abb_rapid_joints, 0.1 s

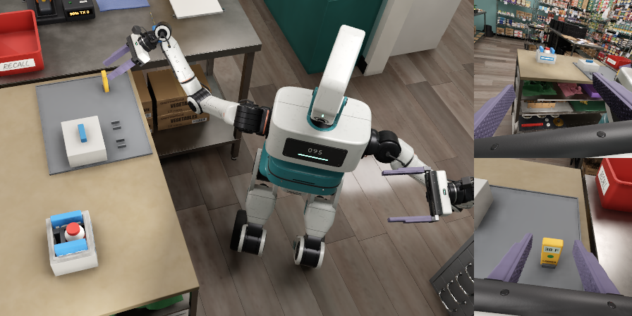R joints 134 141 -41 87 -123 100 -30, -111 -805 107, 41 -72 -56, -87 -50 0, 67. L joints 23 64 28 118 -39 77 -6, 332 220 278, 22 -97 -13, -90 -25 35, 128. Torso joints 241. Base. Camera 1237 -182 1471, -61 -4 -79, -19 98 10
T_ROB_R: MoveAbsJ [134.3,140.9,-40.6,87.1,-123.0,100.0,-30.0], vmax, fine, tool0;
T_ROB_R: g_MoveTo 66.9;
T_ROB_L: MoveAbsJ [22.6,63.7,27.6,118.0,-39.1,76.6,-5.7], vmax, fine, tool0;
T_ROB_L: g_MoveTo 128.0;
Set_torso [241.2];
Set_base [0.0,0.0,0.0];

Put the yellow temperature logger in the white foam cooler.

T_ROB_R: MoveAbsJ [136.5,140.8,-43.5,86.0,-124.4,97.5,-31.1], vmax, fine, tool0;
